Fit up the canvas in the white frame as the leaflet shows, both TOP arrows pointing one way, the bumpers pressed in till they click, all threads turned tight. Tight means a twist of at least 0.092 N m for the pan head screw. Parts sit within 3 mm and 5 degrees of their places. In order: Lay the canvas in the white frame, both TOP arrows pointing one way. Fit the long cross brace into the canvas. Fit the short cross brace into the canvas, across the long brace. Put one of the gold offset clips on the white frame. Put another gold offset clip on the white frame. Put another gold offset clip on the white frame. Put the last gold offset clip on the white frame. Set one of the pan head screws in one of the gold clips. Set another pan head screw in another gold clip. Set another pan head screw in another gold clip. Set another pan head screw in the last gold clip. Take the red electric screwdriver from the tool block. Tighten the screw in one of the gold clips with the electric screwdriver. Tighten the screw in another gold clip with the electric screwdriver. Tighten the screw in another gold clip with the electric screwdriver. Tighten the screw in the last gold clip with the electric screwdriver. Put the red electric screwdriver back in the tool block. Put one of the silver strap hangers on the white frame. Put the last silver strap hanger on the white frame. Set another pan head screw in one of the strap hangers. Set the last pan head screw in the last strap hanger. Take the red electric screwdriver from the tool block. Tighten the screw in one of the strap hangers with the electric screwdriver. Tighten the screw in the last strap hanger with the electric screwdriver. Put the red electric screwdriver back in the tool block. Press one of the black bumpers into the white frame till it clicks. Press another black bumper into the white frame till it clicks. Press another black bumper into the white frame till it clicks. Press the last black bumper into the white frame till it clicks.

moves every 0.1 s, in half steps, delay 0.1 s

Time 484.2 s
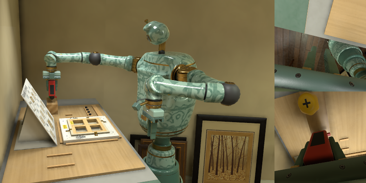C514 R357608673499600498594501534064e427553693 L518612500502600500463500593021e589560496

hold
R500494500
R500466500
R500434500
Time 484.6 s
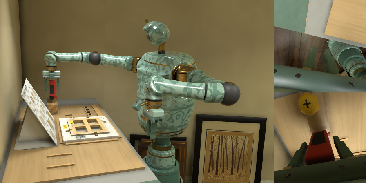C514 R357607673499600498594501534064e427553693 L518612500502600500463500593021e589560496

R502418501
R503416499
R503420499
R508430495501496498500
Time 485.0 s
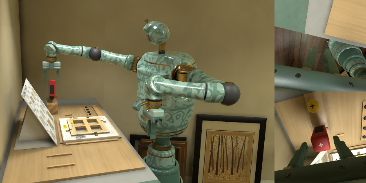C514 R357590673499600498594502534064e427545691 L518612500502600500463500593021e589560496

R533446480501482498500
R563468465502464501500
R591498461500450500500
R606530463499442497472
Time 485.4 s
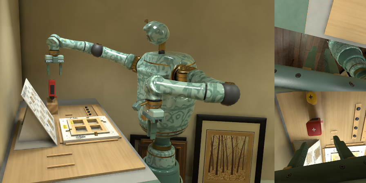C514 R366581667499600499587502550064e430539695 L518612499502600500463500593021e589560496

R609560474499434497500
R603578487499428497500
R599590498499428497500
R596596503499432497500
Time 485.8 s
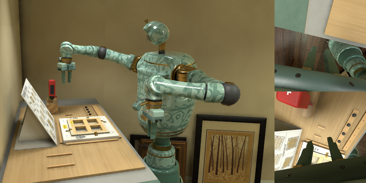C514 R390596662499600500548501588036e437546716 L518612500502600500463500593021e589560496

R595596505499436497500
R596596503499434497500
R596596503499432497500
R591594503498434499500
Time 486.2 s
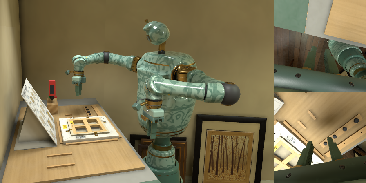C514 R409616663499600500502500600036e443554725 L518612500502600500463500593021e589560496

R580582503498440499500
R565568504498450499500
R546552501498472499500
R528540500498490499500
